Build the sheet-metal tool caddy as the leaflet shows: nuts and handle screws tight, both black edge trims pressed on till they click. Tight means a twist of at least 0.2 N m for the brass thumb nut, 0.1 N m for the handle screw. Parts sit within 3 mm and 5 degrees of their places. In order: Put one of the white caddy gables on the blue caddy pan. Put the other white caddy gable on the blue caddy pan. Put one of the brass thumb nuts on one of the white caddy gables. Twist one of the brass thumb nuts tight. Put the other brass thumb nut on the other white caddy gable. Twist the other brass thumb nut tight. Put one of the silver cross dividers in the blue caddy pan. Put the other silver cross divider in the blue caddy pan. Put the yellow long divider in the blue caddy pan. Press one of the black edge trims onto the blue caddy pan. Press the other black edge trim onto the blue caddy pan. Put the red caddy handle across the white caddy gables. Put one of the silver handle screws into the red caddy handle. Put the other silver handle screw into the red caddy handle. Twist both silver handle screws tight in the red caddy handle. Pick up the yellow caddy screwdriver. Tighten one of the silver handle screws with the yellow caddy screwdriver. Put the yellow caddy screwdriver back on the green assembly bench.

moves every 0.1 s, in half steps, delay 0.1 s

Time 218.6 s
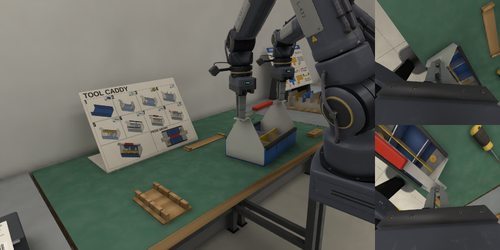C518 R586561510500600500492500600016e588486433 L536561455500600500488500599015e547457392

R502498499
L502500501
R502500501500476500500 L502500501500476500500
R502498501500434500500e516478509 L502498501500434500500
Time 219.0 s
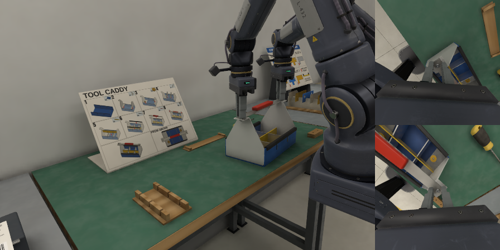C518 R586561509500600500485500599018e589485433 L536562455500600500480500598018e548457393

R502498499500406500500 L502498499500406500500
R502498499500394500500e529460516 L502498499500394500500
R502498499500396500500 L502498499500396500500
R502498501500396500500e532462521 L502498501500396500500
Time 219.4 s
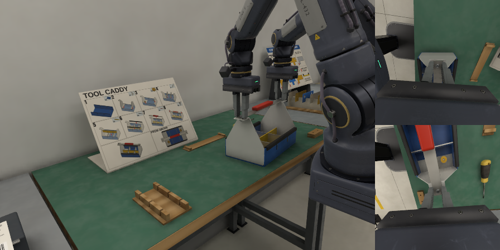C518 R586561509500600500421500561018e595476436 L536561455500600500418500558018e551456394

R504498501500396500500 L502498501500396500500
R502498501500394500500 L502498499500394500500
R502500499500394500500e538466527 L502500499500394500500e527496515
R502500499500396500500 L502500499500396500500
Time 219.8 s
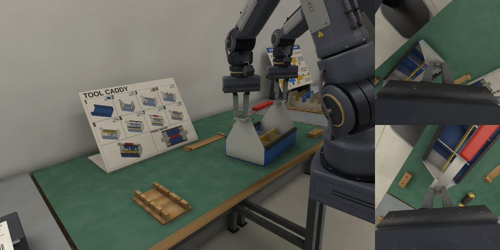C518 R586561510500600500401500487018e603468441 L536561455500600500401500483018e556455396

R502498499500394500500e538470529 L502498499500394500500
R502498499500396500500 L502498499500394500500
R502498499500394500500 L501500498500394500500
R501498498500394500500e541478534 L502500501500394500500
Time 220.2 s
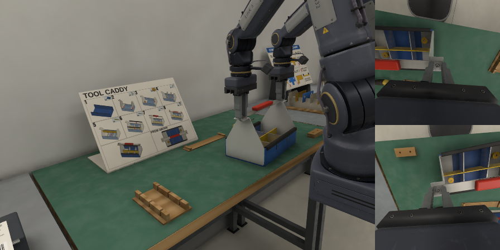C518 R587561509500600500440500420018e613461448 L536561455500600500443500418018e561454399

R501498498500394500500 L502498501500394500500
R502498499500394500500e536484535 L502498499500394500500
R502498501500396500500 L502498499500396500500
R502500499500396500500 L501498498500396500500
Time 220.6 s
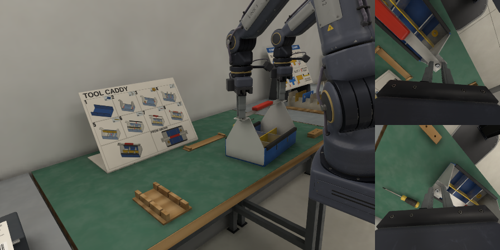C518 R587561510500600500517500401018e622458456 L536561455500600500521500402018e568454403

R502500499500398500500e533492532 L501500498500396500500
R501498498500396500500 L502500499500396500500
R501498498500396500500e527496530 L502498499500398500500e545508533
R502498499499396502500 L501498498500396500500
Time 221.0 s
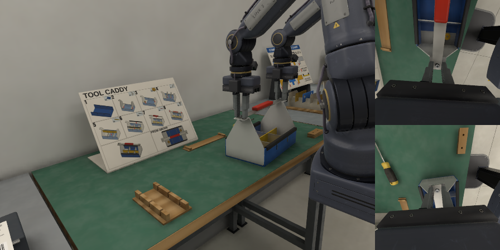C518 R587561510501600500582500443018e629456463 L536561455500600500584500446018e576455408

R502498499499396502500 L501500498500394500500
R501498498500394500500e522500527 L502500499500394500500
R501500498500396500500 L502498499500396500500
R501500498500396500500 L501498498500396500500
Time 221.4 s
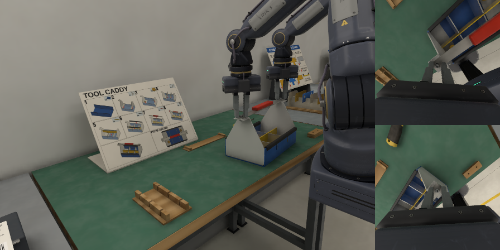C518 R587561510500600500598500520018e635456469 L536561455500600500597500524018e587458415

R502498499500420500482 L501500498500420500482
R501498498500462500500 L501500498499462502500
hold
hold
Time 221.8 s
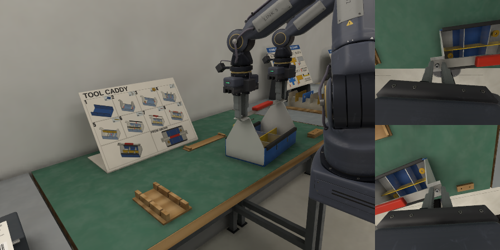C518 R587561510500600500584500554010e637456472 L536561455500600500582500558014e592460419

hold
hold
R501498498500524500500e490498489 L502498499501524498500
R501498498500566500500 L502500499501566498500
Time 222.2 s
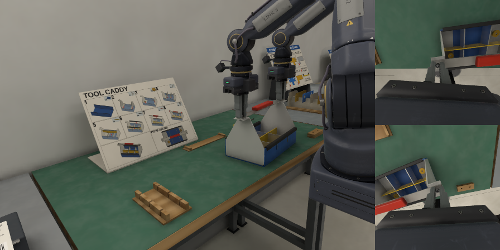C518 R587561510500600500588500548009e637456471 L536561455500600500586500552009e590460418

R501498498502596501500 L502500499500596500500
R501498498502602501500e477500471 L501498498500604500500
R501498498500604500500 L501498498501606498500
R502498499500604500500 L501500498501604498500
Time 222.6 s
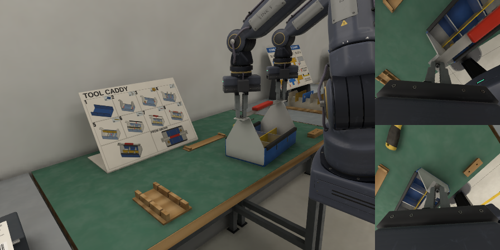C518 R587561510500600500597500474009e632456466 L536561455500600500598500478009e581456411

R502498499500606500500e469502469 L501498498500606500500
R502498499500604500500 L501498498500602500500
R502498499501604498500 L501498498500604500500
R502498499501604498500e462510465 L501498498500604500500
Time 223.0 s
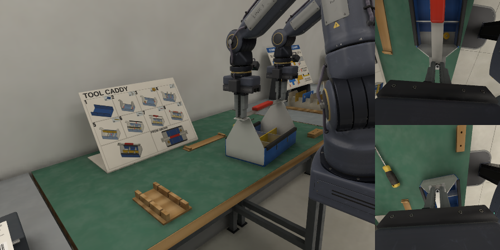C518 R587561510500600500549500413009e625457459 L536561455500600500552500415009e572454405

R502498499500606500500 L501498498500604500500
R502498499500606500500e460514462 L501498498500604500500
R502498499500604500500 L501498498500606500500
R502498499501604498500 L501498498500606500500
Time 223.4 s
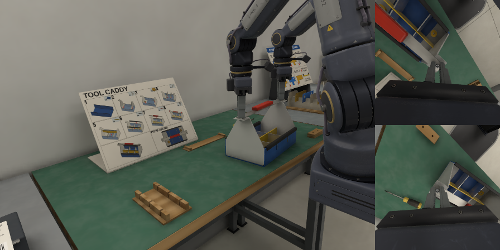C518 R587561510500600500471500404009e617460451 L536561455500600500475500403009e564454400

R502498499501604498500e454524463 L501498498500604500500
R502498499500604500500 L501498498500604500500
R502498499500604500500 L501498498500604500500
R502498499500604500500e455534467 L502498501500604500500
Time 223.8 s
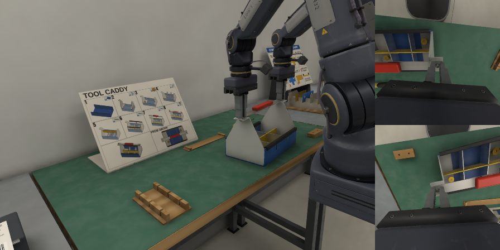C518 R587561510500600500411500454009e608465444 L536561455500600500413500450009e558455397

R501498498500606500500 L502498501499606502500
R501498498501604498500 L502498499502604501500
R501498498500606500500e457540474 L502498499500606500500
R501498498500602500500 L502498499500604500500
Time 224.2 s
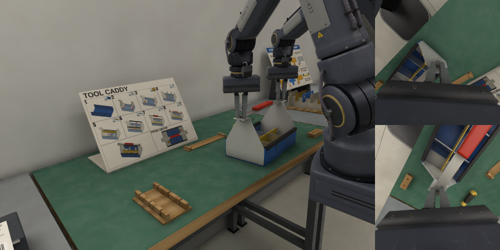C518 R587561510500600500405500532009e598473438 L536561455500600500404500527009e553456395

R502498499500604500500 L502498499500606500500
R502498499500604500500e465540482 L502498499500604500500
R502498499500606500500 L502498499500606500500
R502498499500606500500e466544487 L502498499502604501500
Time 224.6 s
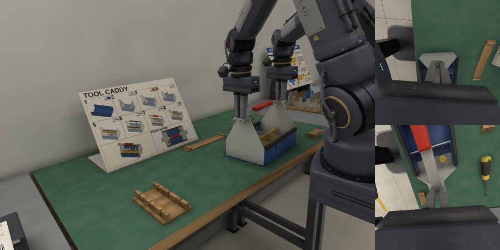C518 R587561510500600500456500590009e591482434 L536562455500600500453500588009e548457393

R502498499500582500500 L502498499502582501500
R502498499500538500500 L502498499500540500500
hold
hold
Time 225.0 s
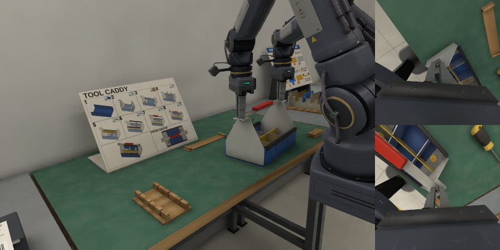C518 R587561510500600500492500600009e588486433 L536562455500600500488500599009e547457392

R502498499500500500500
hold
L504498499
hold
hold
R502498499500500500514 L504498499500500500515
R502498499500500500509 L504498499500500500509
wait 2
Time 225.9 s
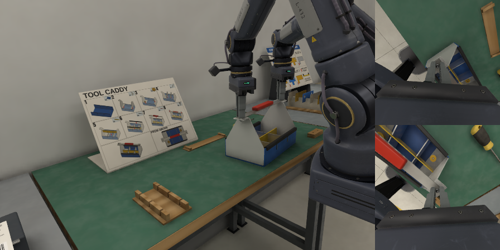C518 R586561509500600500492500600021e588486433 L536562455500600500488500599015e547457392

hold
hold
hold
L502498499
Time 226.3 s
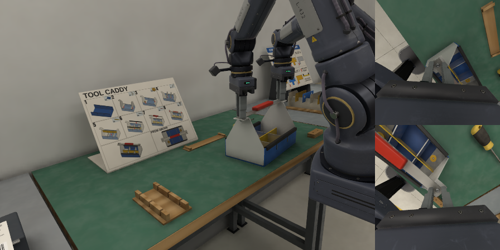C518 R587561509500600500492500600018e588486433 L536561455500600500488500599018e547457392

R502498499500476500500 L502498499500476500500
R502498499500434500500e517476507 L502498499500434500500
R502498499500404500500 L502498501500404500500e522494510
R502498501500398500500 L502498501500396500500
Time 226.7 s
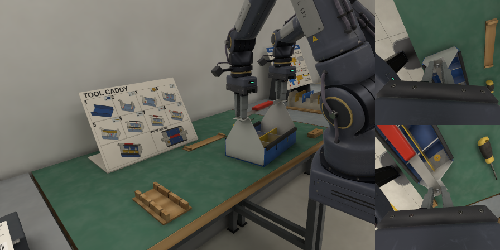C518 R587561509501600500452500587018e591481434 L536561455500600500448500585018e549457393

R502498501499396502500e532458519 L502498501500394500500
R502498499500394500500 L502498499500394500500
R502500499500394500500 L502498499500396500500
R502498499500396500500e537464524 L502498499500396500500
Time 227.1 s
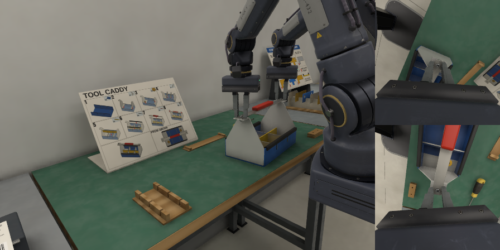C518 R587561509500600500403500526018e599472438 L536561455500600500402500522018e553455395

R502498501500396500500 L502498501500396500500
R502498499500396500500e536468528 L502500499500396500500
R502498499500394500500 L502500499500394500500
R502500499500394500500 L502498499500394500500
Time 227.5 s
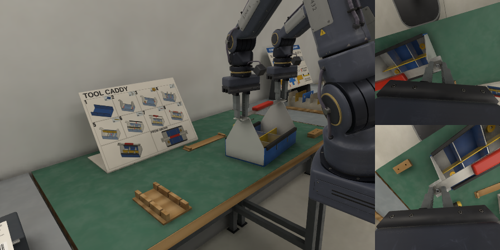C518 R587561509500600500414500449018e608464444 L536561455500600500416500445018e558454397

R502500499500396500500e539476533 L502498499500394500500
R501498498500396500500 L502498499500396500500
R501498498500394500500 L502500499500396500500e534500521
R502498501500394500500 L502500501500394500500
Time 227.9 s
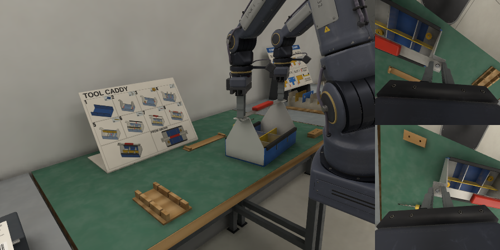C518 R586561509500600500477500403018e617459452 L536561455500600500481500402018e564454400

R502498501500396500500e535488532 L502498501500396500500
R502498499500396500500 L501498498500396500500
R501498496500396500500 L501498498500394500500
R501498498500398500500e529492531 L502498499500396500500
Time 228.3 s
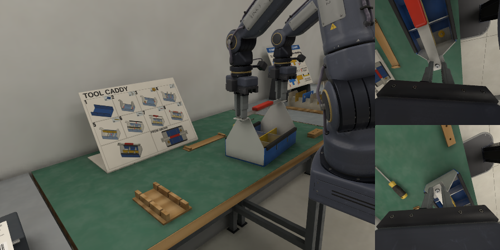C518 R587561509501600500554499416018e626457459 L536561455500600500558500418018e572454405

R502498501500396500500 L502500499500396500500
R502498499499396502500e527496530 L501500498500396500500
R501500498499394502500 L501498498500394500500
R501500498500396500500 L502498499500398500500
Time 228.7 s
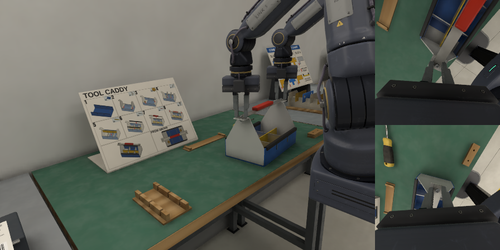C518 R587561510500600500598500480018e632456466 L536561455500600500599500484018e581456411

R501498498500396500500 L501500498500396500500
R502498499500396500500e521502522 L501500498500396500500
R502498499500420500482 L501498498499422502482
R501498496500462500500 L503498497500462500500
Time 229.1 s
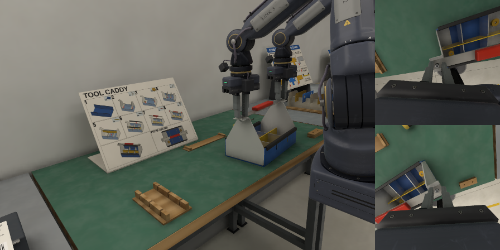C518 R587561510501600500586500550018e637456471 L536561455500600500584500554018e590459418

hold
hold
hold
L502500501
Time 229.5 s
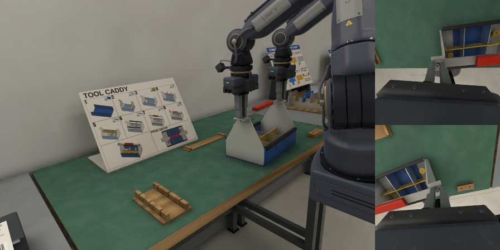C518 R587561510501600500584500554010e637456471 L536561455500600500582500557010e590460418

hold
hold
R501500498500524500500 L502500501500524500500
R501500498500566500500 L502500501500566500500
R501500498502594501500e478498475 L502500501502596501500
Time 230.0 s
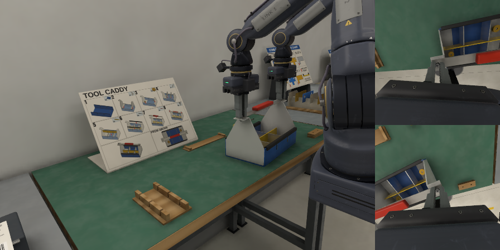C518 R587561510500600500595500532009e636456470 L536561455500600499593500537009e587458416

R501500498502604501500 L502500501502606501500
R501500498500606500500e473500470 L502500501500608500500
R502500499500604500500 L504500501501606498500
R502500499500604500500e469504469 L504500501501608498500
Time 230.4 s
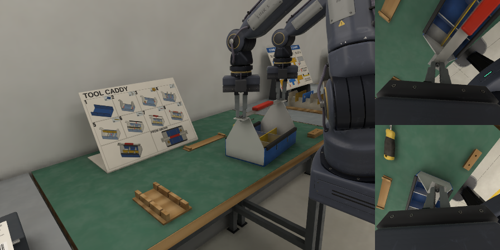C518 R587561510500600500589500454009e630456464 L536561455500600499591500459009e578455409

R502500499500602500500 L504500501502606499500
R502500499500606500500 L504500501502608499500
R502500499500604500500e462510465 L504500499500606500500
R502500499500606500500 L504500499500608500500
